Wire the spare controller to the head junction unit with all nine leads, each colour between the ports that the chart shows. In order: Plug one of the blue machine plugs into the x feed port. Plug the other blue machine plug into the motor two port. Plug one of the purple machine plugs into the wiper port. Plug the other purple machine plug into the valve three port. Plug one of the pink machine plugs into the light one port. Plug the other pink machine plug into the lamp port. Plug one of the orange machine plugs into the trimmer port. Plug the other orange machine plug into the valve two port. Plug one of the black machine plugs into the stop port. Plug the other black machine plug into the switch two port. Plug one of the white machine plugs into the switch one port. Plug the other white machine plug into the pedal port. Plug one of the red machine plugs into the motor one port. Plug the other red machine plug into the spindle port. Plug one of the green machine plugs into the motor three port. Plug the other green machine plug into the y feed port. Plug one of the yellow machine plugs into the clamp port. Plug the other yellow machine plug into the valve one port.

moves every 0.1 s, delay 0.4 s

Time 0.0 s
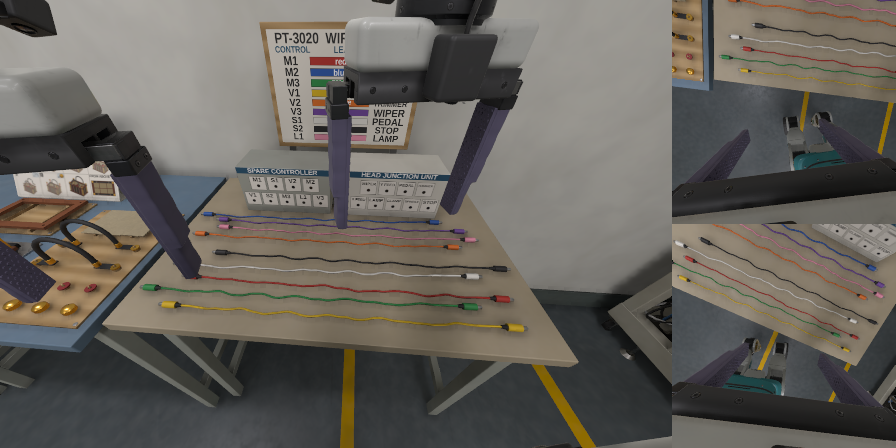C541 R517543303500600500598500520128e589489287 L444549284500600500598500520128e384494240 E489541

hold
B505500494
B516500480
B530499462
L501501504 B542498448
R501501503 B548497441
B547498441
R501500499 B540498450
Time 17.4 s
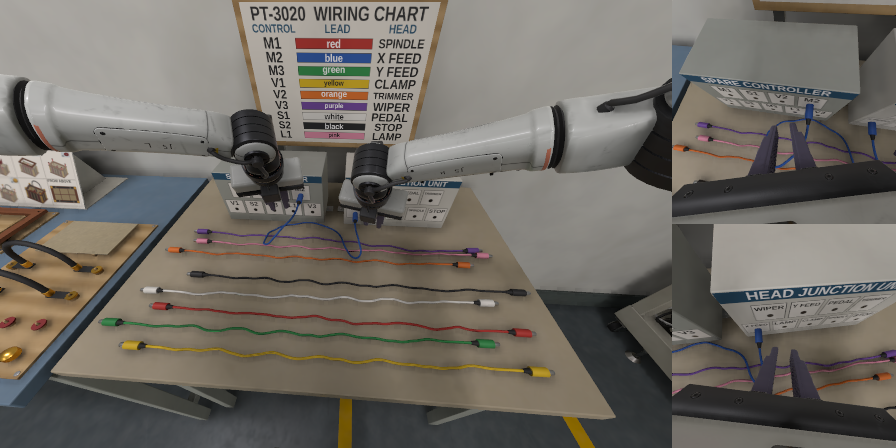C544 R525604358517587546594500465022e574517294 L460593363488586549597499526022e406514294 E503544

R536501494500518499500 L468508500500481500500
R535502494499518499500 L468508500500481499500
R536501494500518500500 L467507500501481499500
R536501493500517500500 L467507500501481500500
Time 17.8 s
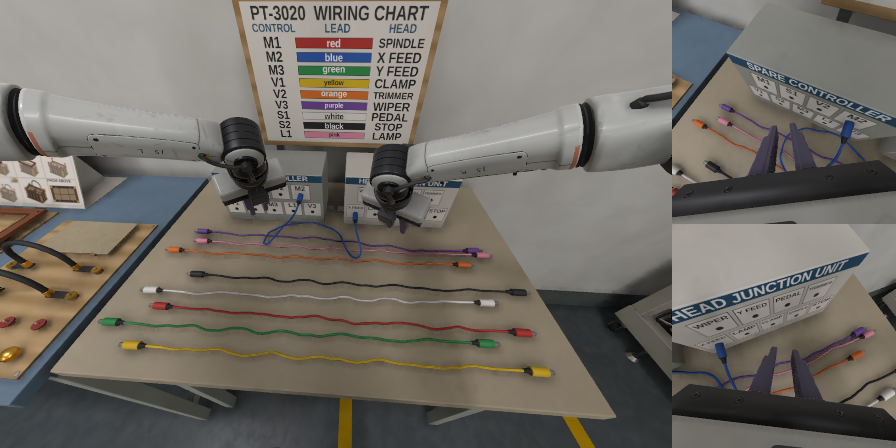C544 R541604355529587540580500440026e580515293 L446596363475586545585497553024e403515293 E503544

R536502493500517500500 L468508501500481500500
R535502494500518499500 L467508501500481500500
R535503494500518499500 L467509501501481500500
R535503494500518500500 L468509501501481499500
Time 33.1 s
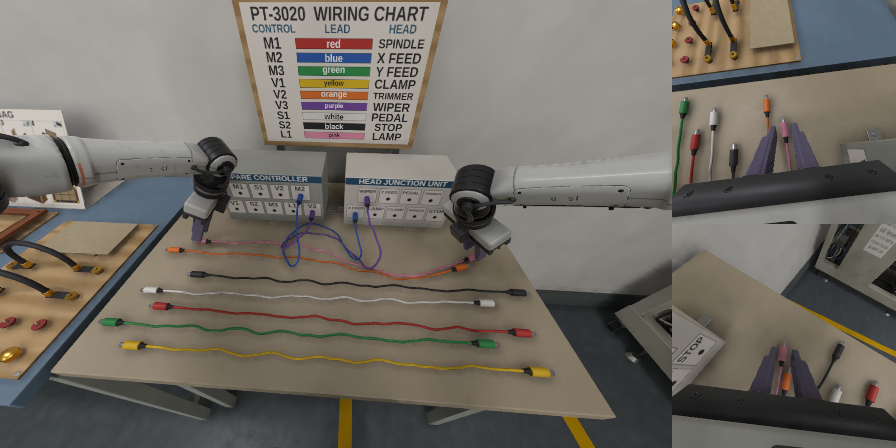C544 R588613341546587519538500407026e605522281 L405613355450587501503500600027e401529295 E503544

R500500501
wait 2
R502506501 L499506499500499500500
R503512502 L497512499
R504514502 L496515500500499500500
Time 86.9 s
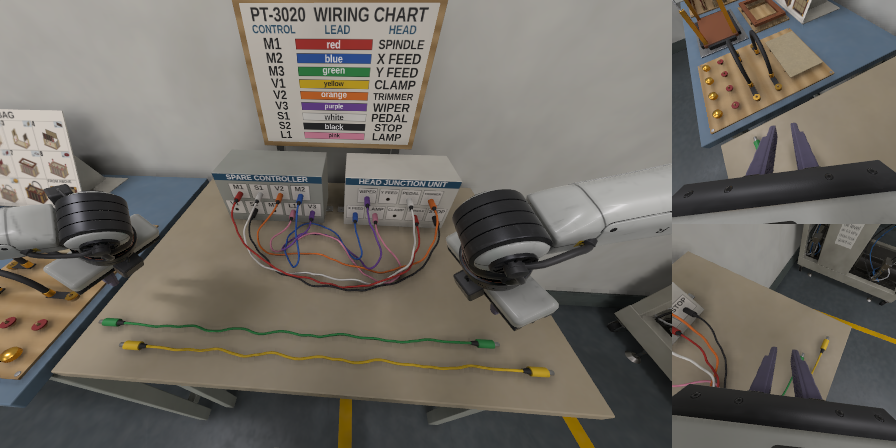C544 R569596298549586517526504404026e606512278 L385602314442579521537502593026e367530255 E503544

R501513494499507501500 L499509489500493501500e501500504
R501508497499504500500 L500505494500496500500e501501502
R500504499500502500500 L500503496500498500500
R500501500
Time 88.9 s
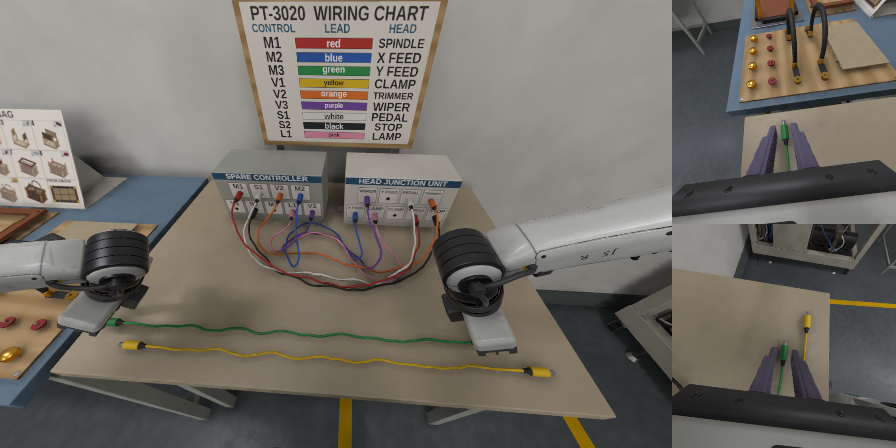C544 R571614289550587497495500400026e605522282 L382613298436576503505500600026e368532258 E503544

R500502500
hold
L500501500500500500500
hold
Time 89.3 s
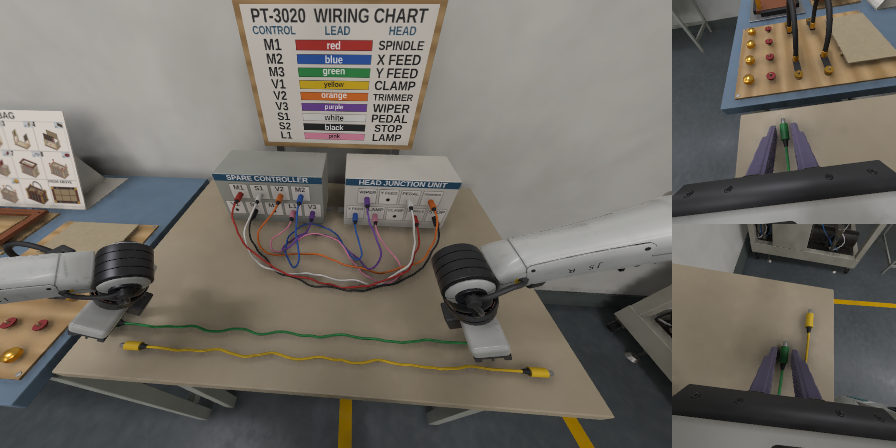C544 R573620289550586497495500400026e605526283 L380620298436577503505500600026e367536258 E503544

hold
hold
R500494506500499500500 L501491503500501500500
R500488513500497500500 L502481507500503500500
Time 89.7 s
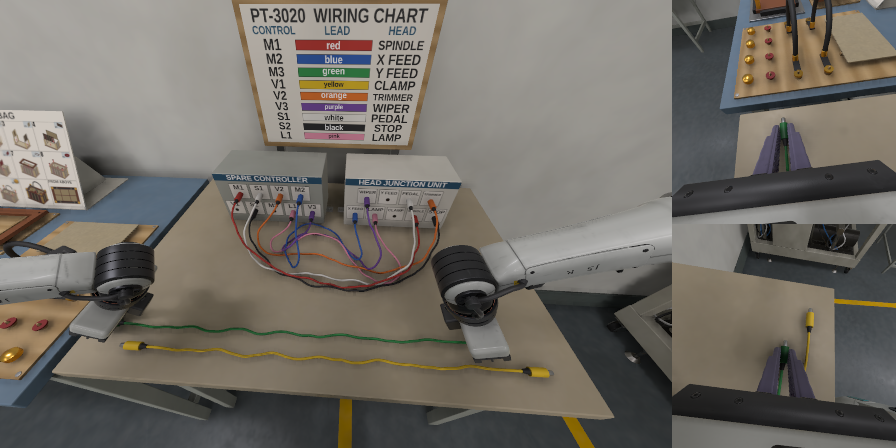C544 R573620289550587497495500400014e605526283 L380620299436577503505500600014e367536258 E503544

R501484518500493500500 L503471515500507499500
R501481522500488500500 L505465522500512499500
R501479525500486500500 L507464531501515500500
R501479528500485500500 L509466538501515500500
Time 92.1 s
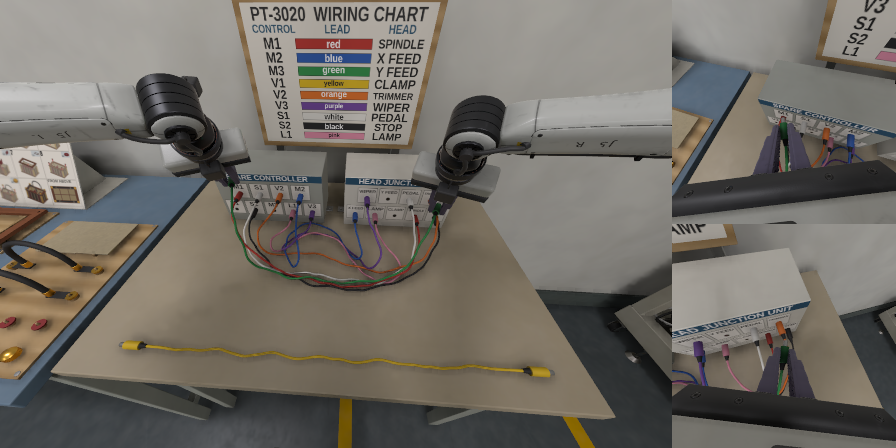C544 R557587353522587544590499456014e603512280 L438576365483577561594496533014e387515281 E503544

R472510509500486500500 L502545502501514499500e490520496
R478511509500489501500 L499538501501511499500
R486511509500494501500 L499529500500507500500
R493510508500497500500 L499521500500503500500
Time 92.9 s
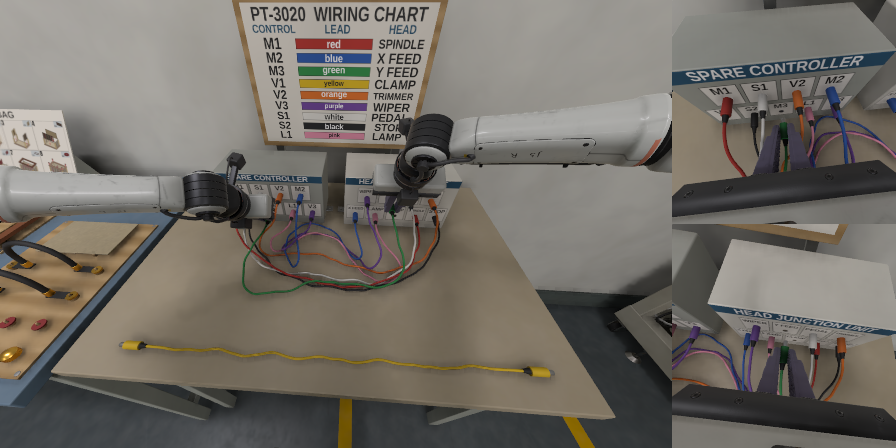C544 R534594362504587550600500493014e593516288 L452607366509577564600493494014e387529284 E503544

R500500500
hold
R500500501 L500500501
R500500505 L500500509
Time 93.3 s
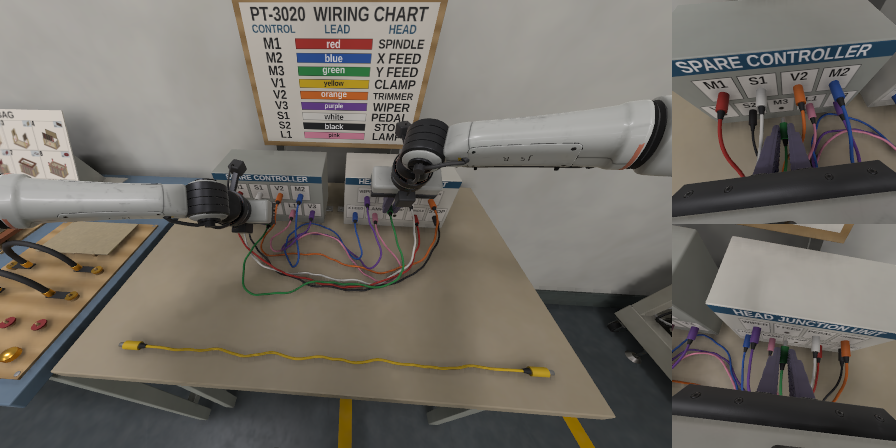C544 R534596363503587550600499494014e592517289 L451610366509576564600493494014e387531285 E503544

R501500510500500501500 L501500516
R501500510 L501500515
R501500509 L501499510
R500499510 L500499510
R500500512 L501499513
R501500515 L501500515
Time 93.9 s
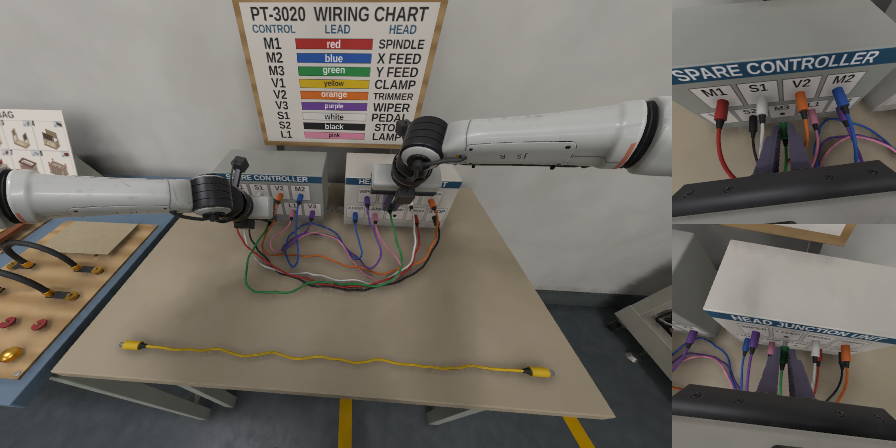C544 R534596366503587550600500494014e591518289 L452610371509577564600493494014e388531286 E503544

R501500517 L501500517
R501500517 L501500517
hold
R501500506 L500500506
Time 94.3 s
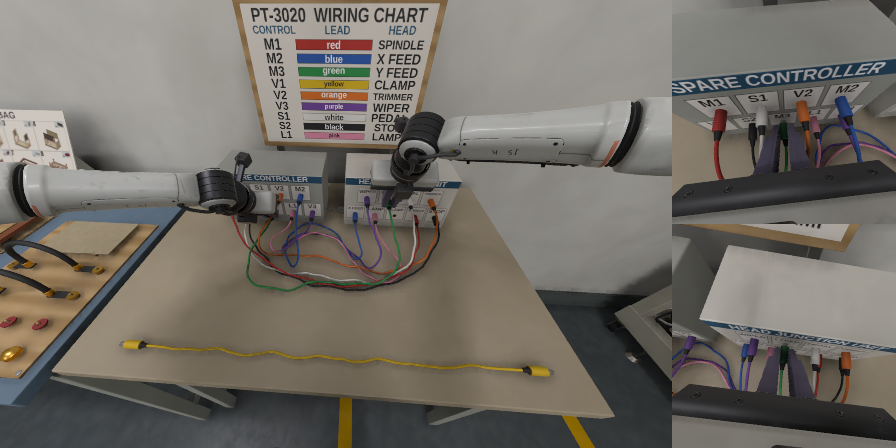C544 R534596370503587549600500494014e589519291 L452610375509577563600493494014e391531289 E503544

R500500500 L499500500
R500500499 L499500499
R500500499
hold
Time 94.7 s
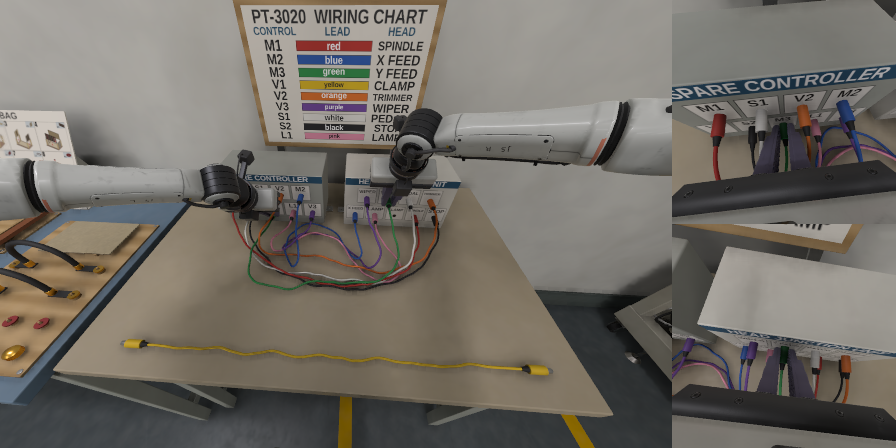C544 R534596371503588548600500494014e588520292 L452610376509578562600493494014e392531290 E503544

L500500500
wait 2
L500500499
L499500498
hold
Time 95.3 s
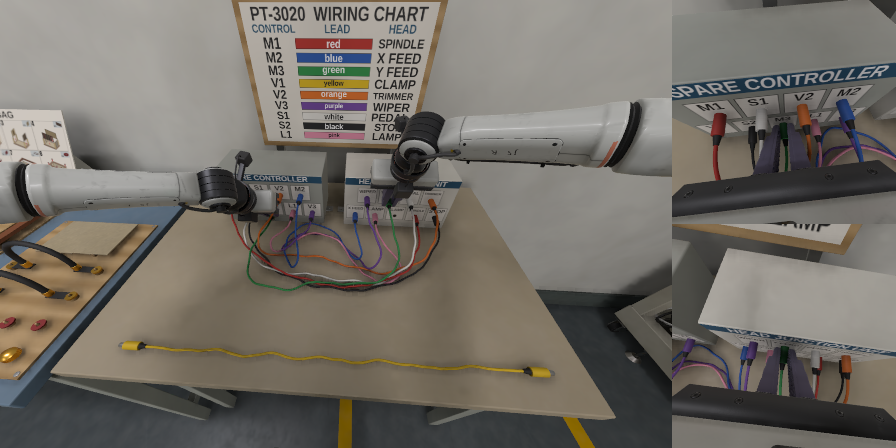C544 R534596370503587550600500494014e589519290 L452610375509577564600493494014e391532288 E503544

hold
L500500500
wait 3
R500500499500500500510 L500500499500500500510
R500500499500500500508 L500500499500500500508
hold
hold
L499500500
hold
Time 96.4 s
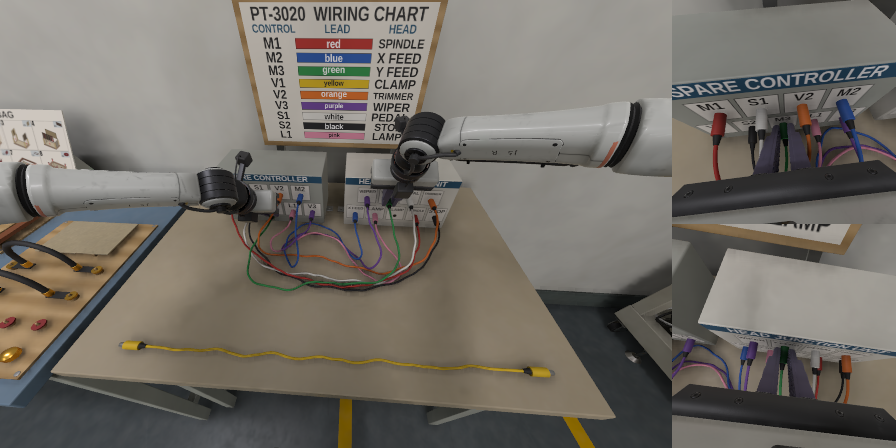C544 R534596370503586550600500494014e589519290 L452610375509577564600493494014e391532288 E503544

R500497497 L499497498
R499491491 L499490492
R499486483500502500500 L498481485500498500500
R501488474500507499500 L498471482500494500500
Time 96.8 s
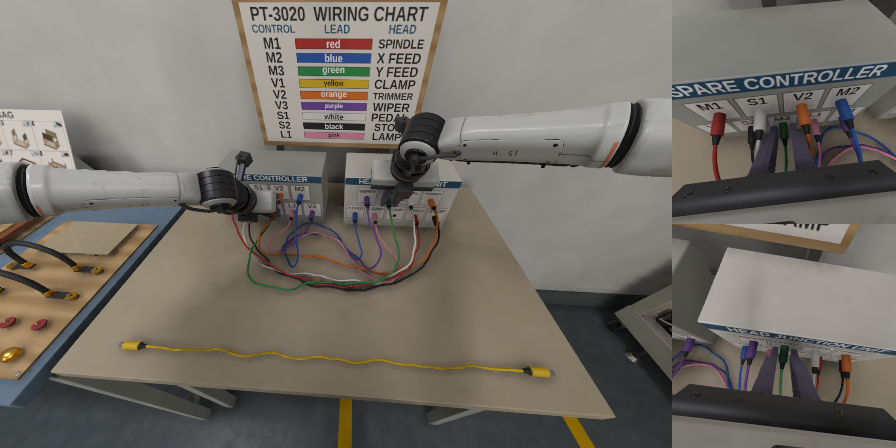C544 R534596370503587550600500494022e589519290 L452610375509577564600493494022e391532288 E503544

R505493468501511499500 L499466481498489500500
R513501465501514498500 L499463481497485500500
R519506464501517498500 L496466478497483500500
R521507465501518498500 L489475472497483500500
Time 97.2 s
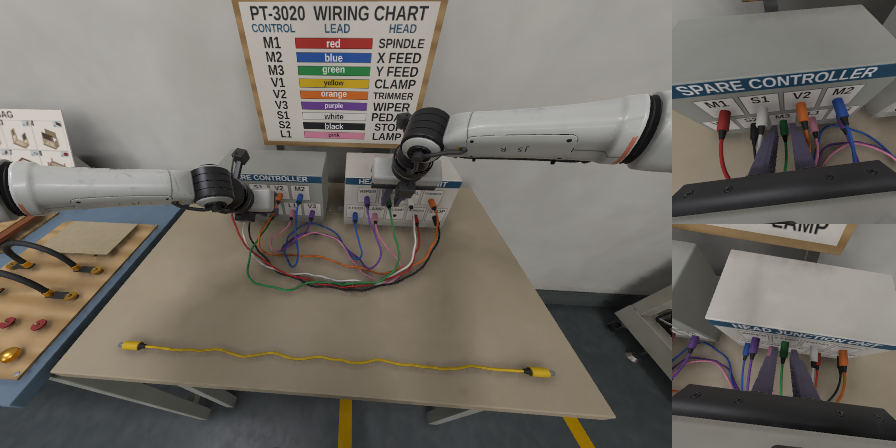C544 R534592366503587550600500493022e591517288 L452606372508577564600493495022e389530286 E503544

R522507465501518498500 L482486466497482500500e497487494
R523507465501517499500 L479496464497482500500e495491493
R524507466501517499504 L478504464497482500504
R523508466500518498500e501497498 L477508464497482500500
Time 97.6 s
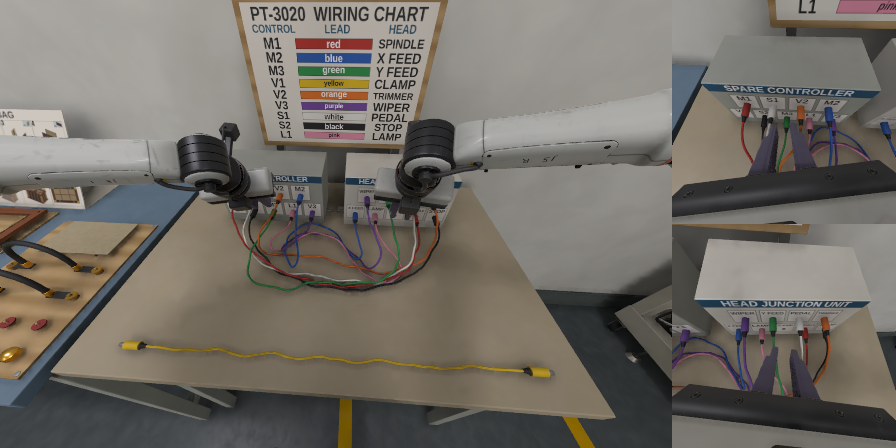C544 R539592351515585550596499473022e594513286 L450591363496579562599493516022e389523285 E503544

R523507466500518498500 L476510464497482500500
R523507466501518498500 L476512464496482500500
R523507465501518498500 L477512465496482500500
R523507465500518498500 L477512465497482500500
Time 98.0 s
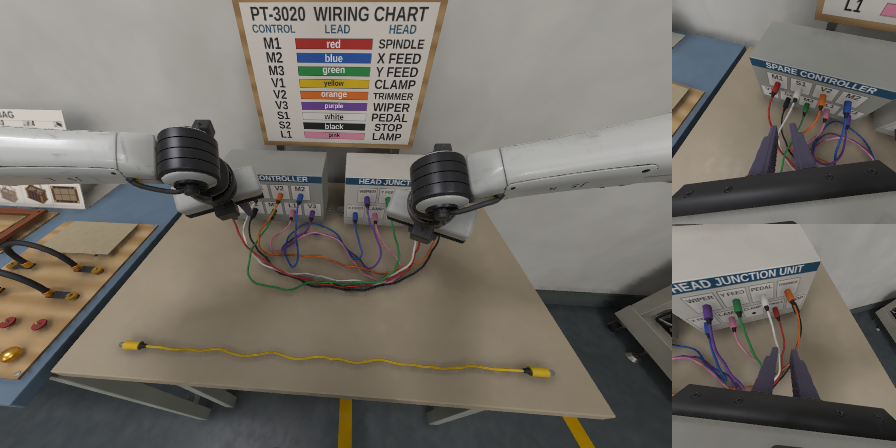C544 R549595336529584546586498449022e597512284 L442588348481581556591494541022e387519282 E503544

R523507466500518498500 L476512465497482500500
R523508466501518498500 L477512465496482501500e492503494
R523507465501518498500 L477511465496482501500e492504493
R523507465501517498500 L477511465497482500500e491504490
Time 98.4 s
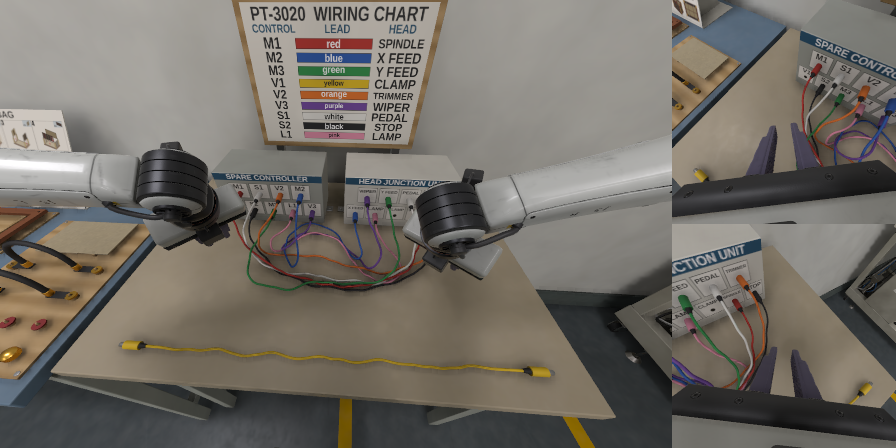C544 R559598321543582538569497428026e598512283 L432592332468583545577495564026e383521279 E503544

R523507466501517498500 L477512465497482500500e488508488
R523508466501518498500 L477511465497483500500e488509486
R523509466501518499500 L477512465496483500500
R523510466501518499500 L477514466496482500500
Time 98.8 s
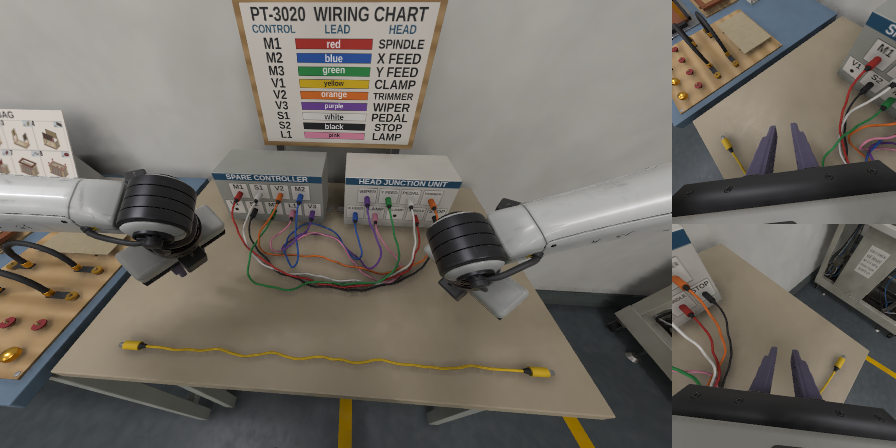C544 R569601305554580526547497412026e601514282 L421598316457585531557499582026e380523276 E503544

R521511469501517498500 L478516468497483500500
R518513474500514498500 L480516474498485500500
R515513480500512499500e508508494 L484515481498488500500
R510512487500509499500 L490513488498491500500
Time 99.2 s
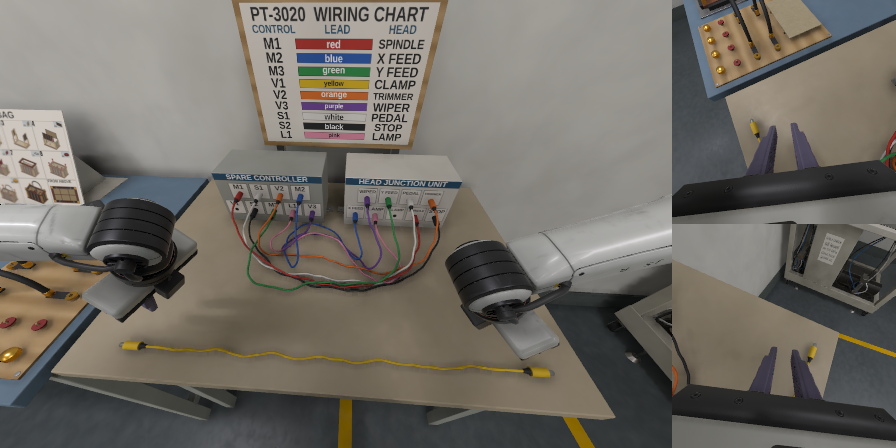C544 R580604291561579513522499403026e606518279 L411603301452586515533502594026e374527269 E503544

R506509493501506499500 L494510493499494501500
R503506497 L496506497499497500500
R502504499500501500500 L498504499
L500502500500500500500
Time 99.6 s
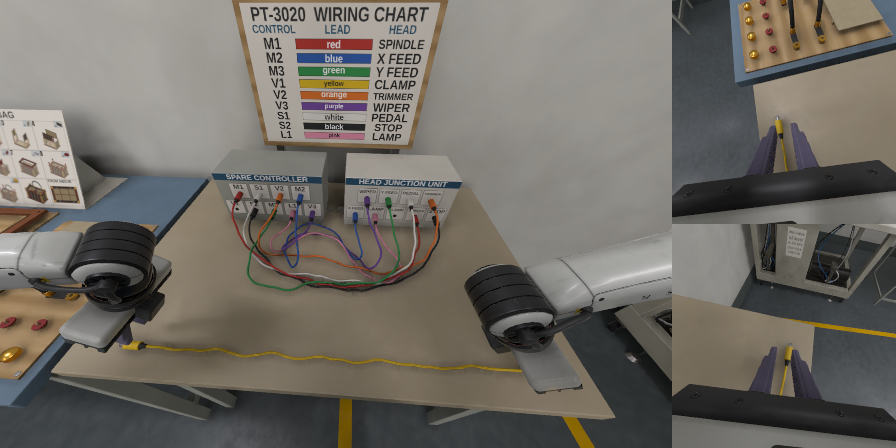C544 R588610279564577500500500400026e612523276 L403610289450587501511506599026e369532262 E503544

L500500500
hold
hold
hold
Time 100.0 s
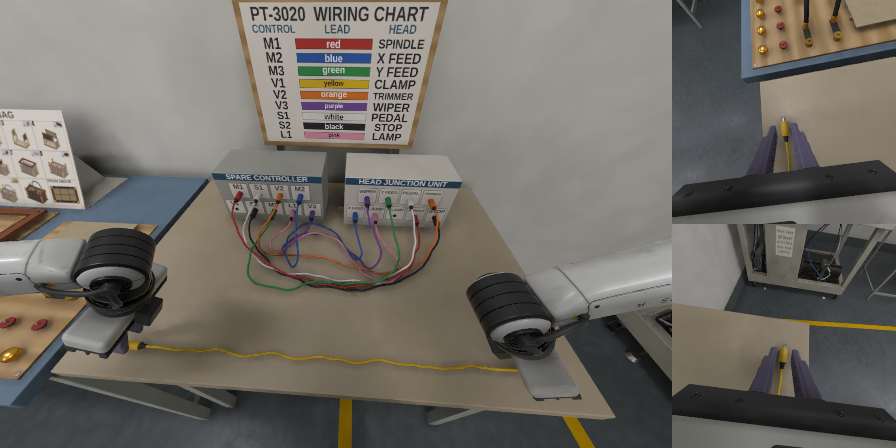C544 R590613277564577497494500400026e612524276 L401613287450587496505507600026e369533260 E503544

hold
L501500501
hold
hold
hold
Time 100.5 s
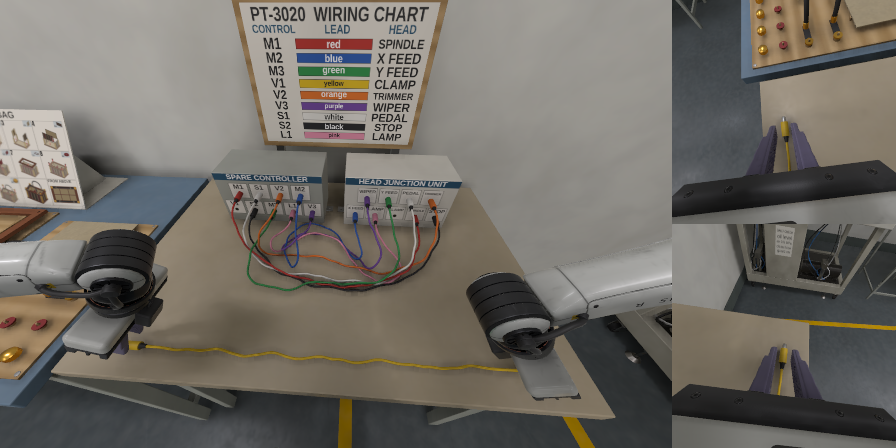C544 R590613277564577497494500400026e612525276 L401613287450586496505507600026e369533261 E503544

R502505500 L498506500
R504511499 L496512500
R505514499 L495514499
R504514500500500500474 L496513499
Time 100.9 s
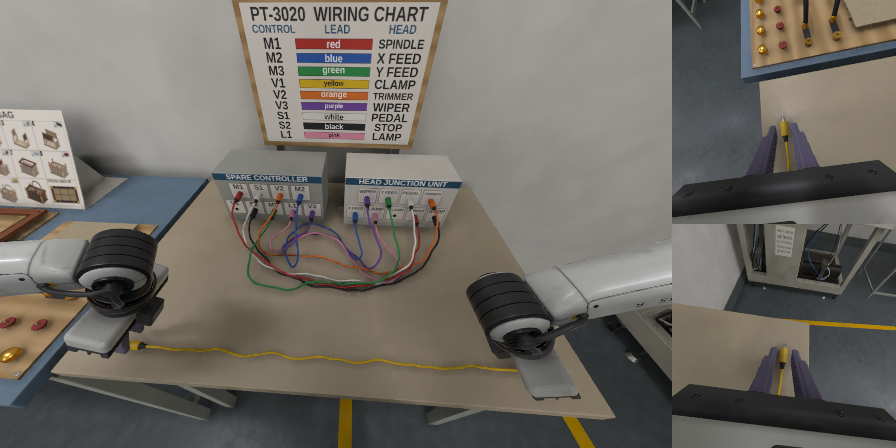C544 R590613277564577497494500400026e612525276 L401613288450586496505507600026e369533261 E503544

R502510500 L498509500501500500500
L500504500503500500500
R500501500 L501502500504500500500
L500501499504500499474
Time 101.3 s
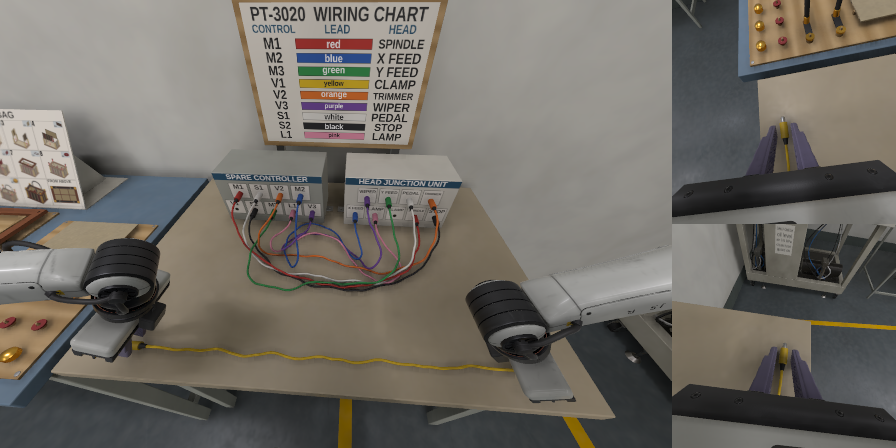C544 R591617277564577496494500400026e613527276 L399618287450586496505507600026e369535261 E503544

L500501500504500499500
L500501500
hold
hold
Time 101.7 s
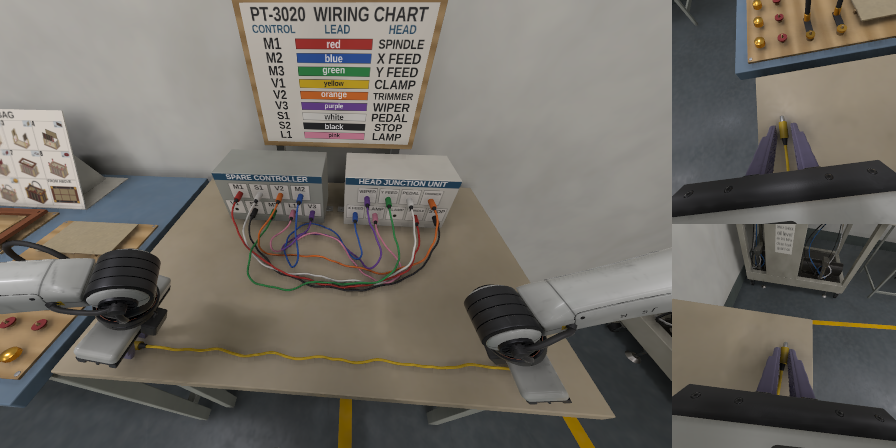C544 R592619277564577497494500400014e613528277 L399620287450586500505503600026e368536260 E503544

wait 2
R497491503500498500500 L500494507500502500500
R493482508500496500500 L501487515500504500500
R487476517500491500500 L501481521501509500500
R483473525500486500500 L502478525501514499500e497490494
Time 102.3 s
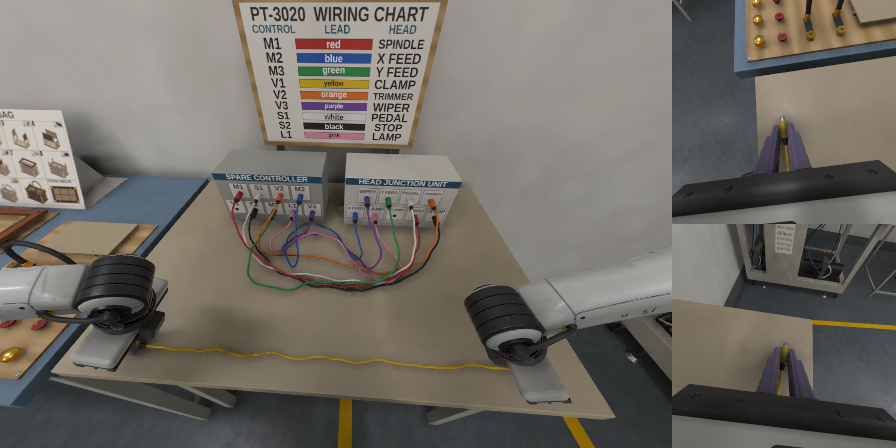C544 R592619277564577497494500400014e613528276 L399620287450587502505500600014e367536258 E503544

R479474532500483501500 L502475527501517499500
R476477538501482501500 L502473529502518499500
R475480541501481500500 L502472531502519499500
R475482543501481500500e484483506 L502472532501519499500
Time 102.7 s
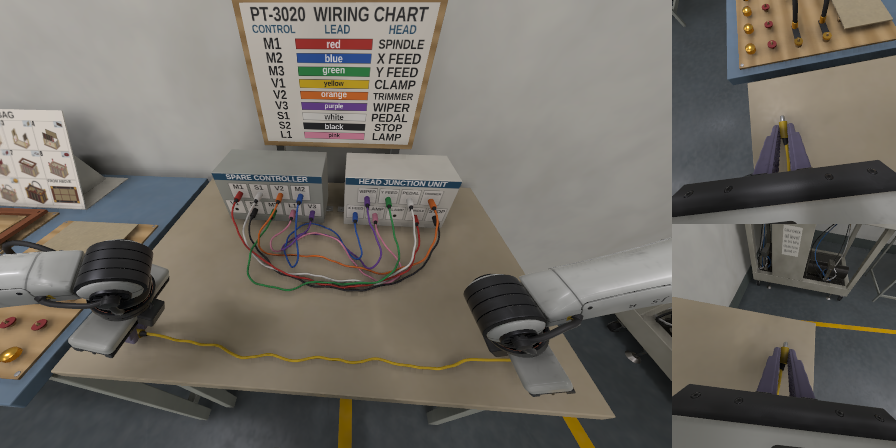C544 R589613281564577501502501400014e611524277 L399615293451587506512500599014e367535258 E503544

R475483543501481501500 L503474532501519499500
R474484543501481501500 L504476533502519498500
R474484543501481501500 L506479535502519498500
R475483543501481501500 L508483536501519499500
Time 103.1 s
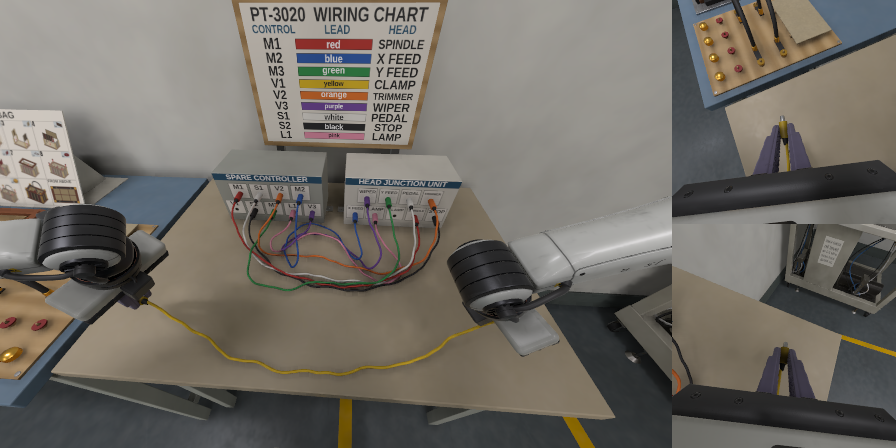C544 R580603294561577516525501403014e605517280 L400605304455588519535498594014e366532254 E503544

R475483543502481501500 L510489538502519499500e503492506
R475484542502481501500 L513493539502519499500
R474484542501481501500 L515499538502519499500
R474484543501481501500 L516504537502520498500
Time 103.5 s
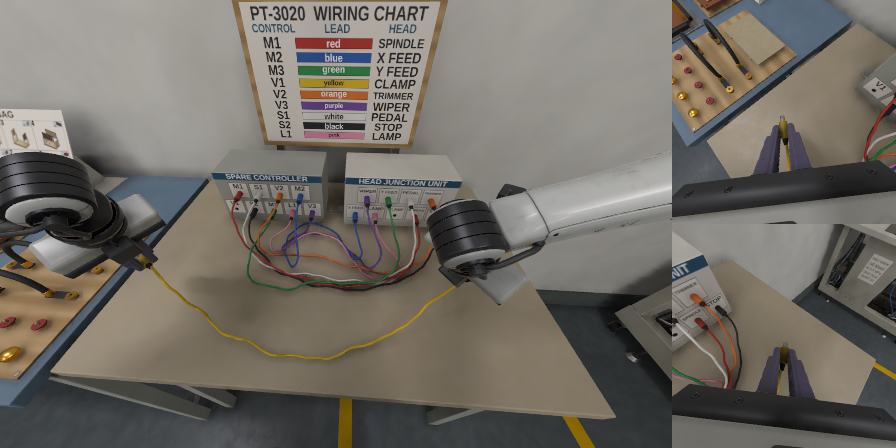C544 R567595315552578535554502416014e600511282 L402593320467588533563495577014e365530252 E503544

R475485543501480501500 L517508537502520498500
R475488543501480501500e497498501 L518511536502519498500
R476500542501481501500 L518514535502519498500
R478514539501481501500 L517516534501519498500
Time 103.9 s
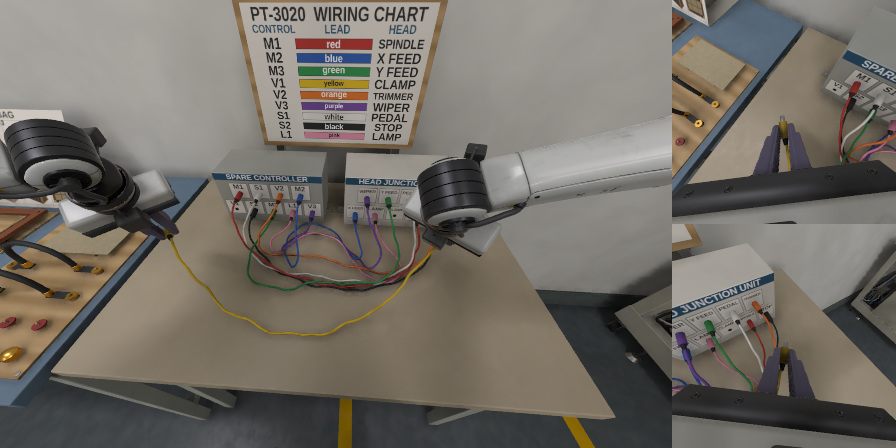C544 R556588334539578549575504434014e597508282 L407590337479588543582493556014e367527257 E503544

R484532528502481501500 L516519532501519499500
R492544516502481502500 L515522530502519499500
R499545506501483502500 L512524524502517498500e509506515
R501539500500486501500 L508523518501513498500
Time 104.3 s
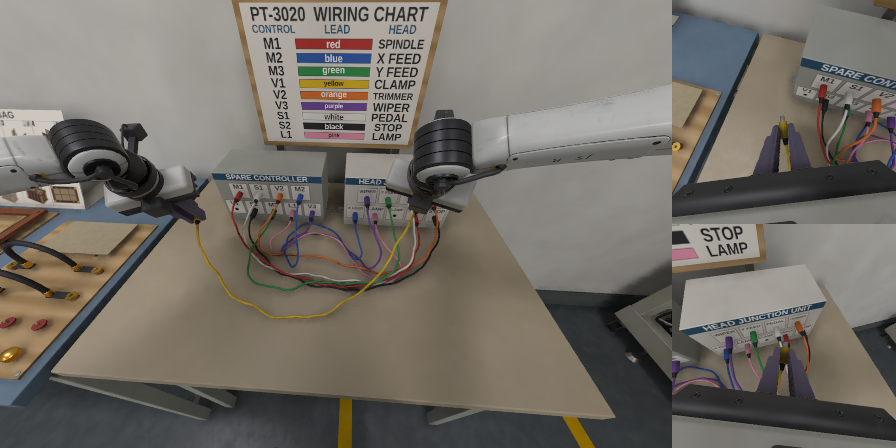C544 R545584353523578559591505459014e595509284 L415594353495587549595489530014e370527263 E503544

R502531497500491500500 L504521510501508499500
R502522498 L502517505501504500500
R501513499 L501511503
R500507499 L501507502
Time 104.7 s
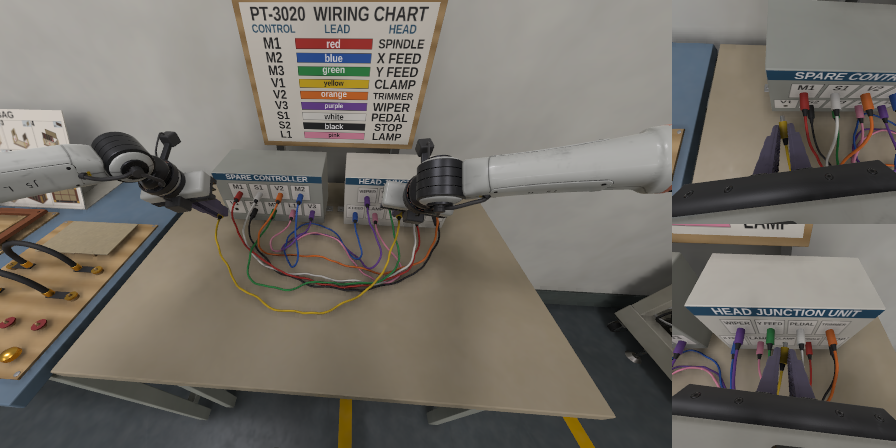C544 R540599361504577564599507485014e599519285 L421603366510586549599487502014e375529271 E503544

hold
hold
hold
hold
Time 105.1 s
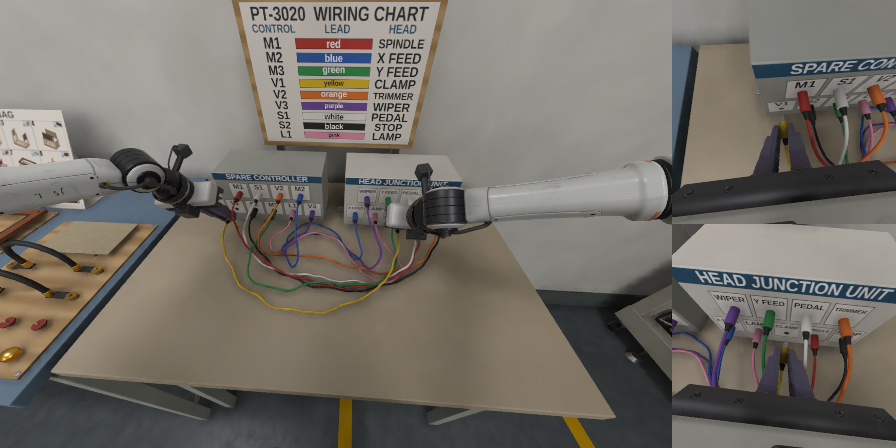C544 R541609361499576564600507493014e601525285 L422610369515586549599486494014e376532273 E503544

hold
R500500509500499501500 L500500504
R501500517 L500500509
R501500515 L501500510
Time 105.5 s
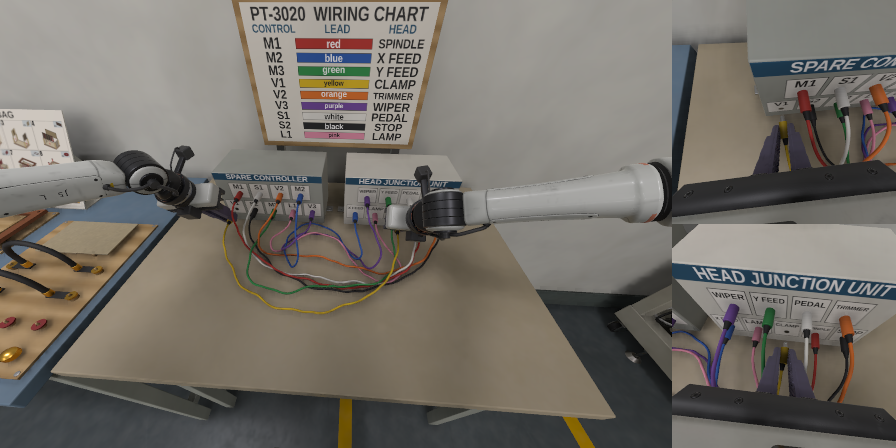C544 R541610361499577564600507493014e601525285 L423611370515586549599486494014e377532274 E503544

R500500510 L501500509
R500500510 L501500510
R502500513e493498504 L501500512
R501500515 L501500515500500500500
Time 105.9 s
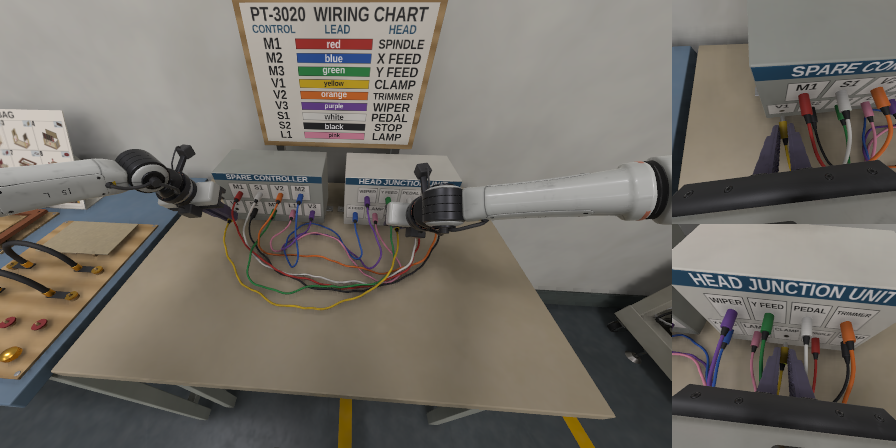C544 R541610364498577564600507494014e600525286 L423611372515586549599486494014e378532275 E503544

R501500517 L501500517
R501500516 L501501517
hold
R500500505 L500500506
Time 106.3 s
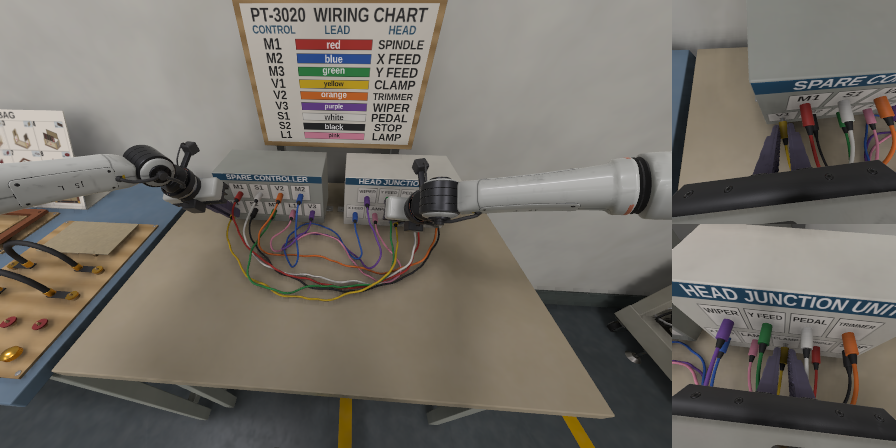C544 R541610369498577564600507494014e598525288 L423611376515586549599486494014e380533279 E503544

R500500499 L500500500
R500500498 L500500498
L500500499
hold
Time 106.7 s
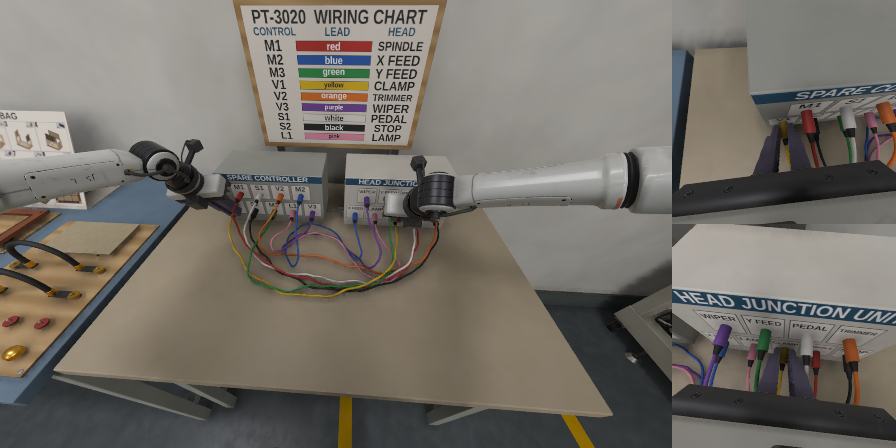C544 R541610371498578563600507494014e596525289 L423611378515587546599486494014e382533282 E503544

hold
hold
hold
L499500498
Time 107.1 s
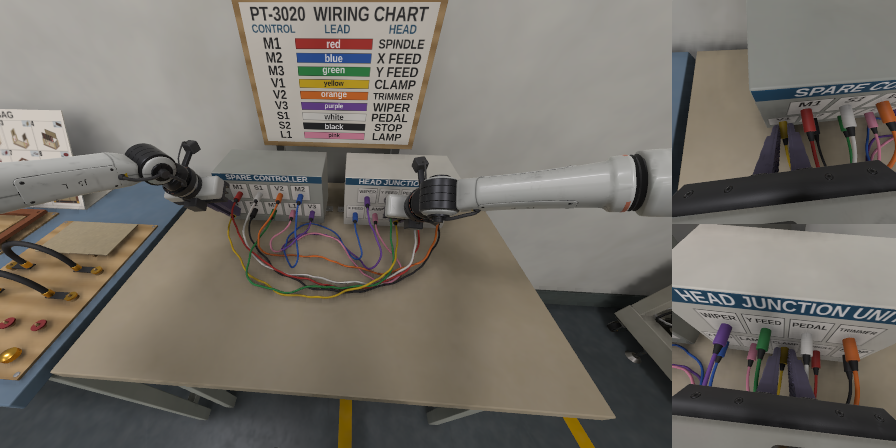C544 R541610370498577564600507494014e598525287 L423611376515586549599486494014e381533279 E503544

hold
hold
L500499500500500500500
R500500498
hold
hold
R500500498500500500510 L500500499500500500510
R500500498500500500508 L500500499500500500508
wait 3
L500499500
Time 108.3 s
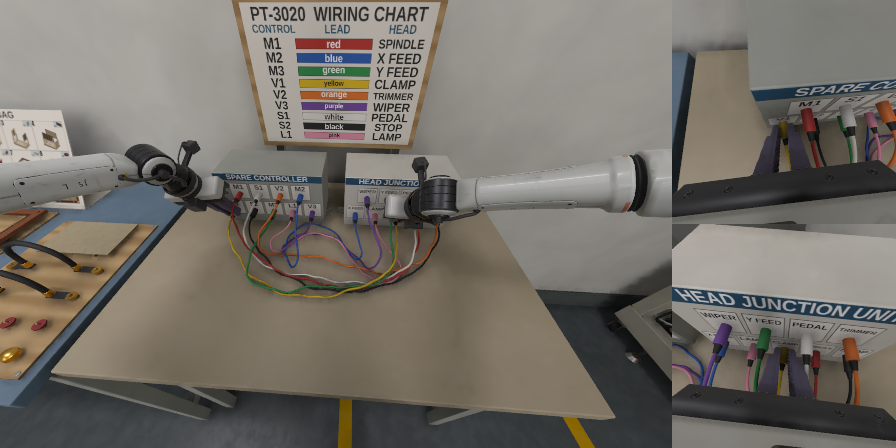C544 R541610370498577564600507494014e598525287 L423611376515586549599486494014e381533278 E503544

R501497497 L500497498
R500490492 L499491493
R500480486 L498483487
R499469482 L499475484
